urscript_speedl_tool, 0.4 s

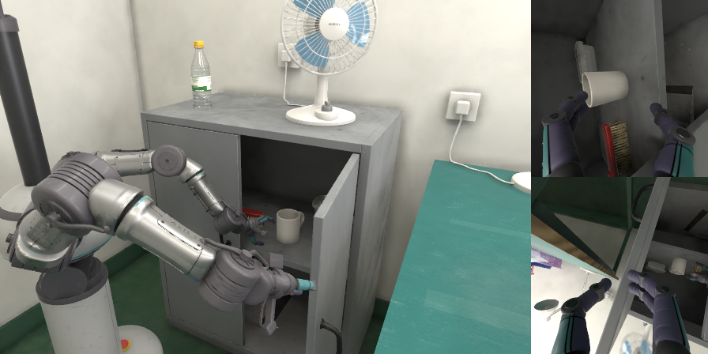R 64 388 478, 63 53 56, -77 40 49, 16, tips 0 -14 96, 8 13 97, -8 13 97. L 5 583 973, 62 54 56, -41 84 -36, 64, tips 0 38 96, 8 -37 97, -8 -37 97. Camera 677, 0 38 92, 100 0 0

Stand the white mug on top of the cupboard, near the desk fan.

speedl(in_tool([0.000, 0.000, 0.000, 0.00, 0.00, 0.00]), a=5) # right
rq_move(205) # right
set_thumb([0.000, 0.000, 0.000]) # right
set_index([0.000, 0.000, 0.000]) # right
set_middle([0.000, 0.000, 0.000]) # right
speedl(in_tool([-0.056, -0.050, 0.117, 0.00, 0.00, 0.00]), a=5) # left
rq_move(57) # left
set_thumb([0.000, 0.000, 0.000]) # left
set_index([0.000, 0.000, 0.000]) # left
set_middle([0.000, 0.000, 0.000]) # left
